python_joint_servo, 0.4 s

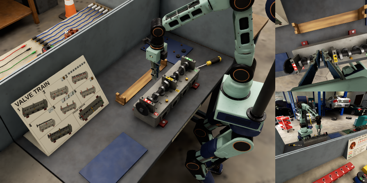R joints 5 11 20 111 -5 59 -147, 432 95 182, -1 0 -100, -26 -97 0, 9. Torso joints 355. Base. Camera 159 1109 1140, 24 -65 -72, -94 -34 0
arm.servo_j([0.080, 0.195, 0.351, 1.940, -0.080, 1.026, -2.572])
arm.gripper.move(0.009)
torso.move(0.355)
base.move(0.000, 0.000, 0.000)

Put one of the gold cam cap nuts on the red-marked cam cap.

arm.servo_j([-0.043, 0.209, 0.461, 1.865, -0.094, 1.103, -2.598])
arm.gripper.move(0.000)
